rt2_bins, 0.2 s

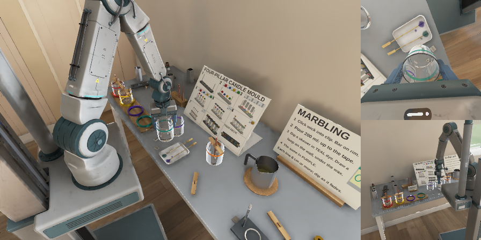R 369 171 140, 0 -1 -100, -97 22 0, 79. Base. Camera 136 -510 784, 32 69 -65, 90 -44 -2

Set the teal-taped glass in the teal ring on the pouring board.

0 120 170 129 128 127 128 86 128 128 128
